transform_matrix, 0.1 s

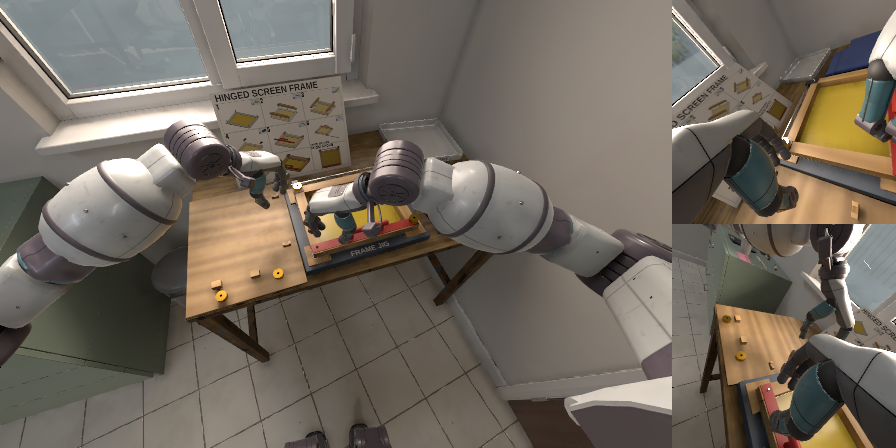R 529 -43 136, 0 0 -100, 56 83 0, 43, tips 22 26 153, 33 89 154, 9 90 155. L 672 99 139, 1 -1 -100, -82 57 -1, 42, tips 22 -27 153, 34 -89 155, 9 -90 154. Base. Head -8 54. Camera 185 -10 641, 59 -8 -80, -13 -99 0
right matrix: -0.828 0.560 0.004 0.529 0.560 0.828 0.002 -0.043 -0.002 0.004 -1.000 0.136; gripper: 0.043; thumb: 0.022 0.026 0.153; index: 0.033 0.089 0.154; middle: 0.009 0.090 0.155
left matrix: -0.572 -0.820 0.012 0.672 -0.821 0.572 -0.007 0.099 -0.001 -0.014 -1.000 0.139; gripper: 0.042; thumb: 0.022 -0.027 0.153; index: 0.034 -0.089 0.155; middle: 0.009 -0.090 0.154
base: 0.000 0.000 0.000
head: -0.134 0.935

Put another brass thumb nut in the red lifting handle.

right matrix: -0.906 0.424 -0.005 0.519 0.424 0.906 0.003 0.008 0.006 0.001 -1.000 0.136; gripper: 0.042
left matrix: -0.586 -0.810 0.003 0.625 -0.810 0.586 -0.006 0.131 0.003 -0.007 -1.000 0.139; thumb: 0.021 -0.027 0.153; index: 0.033 -0.090 0.155; middle: 0.009 -0.089 0.154
head: -0.133 0.935
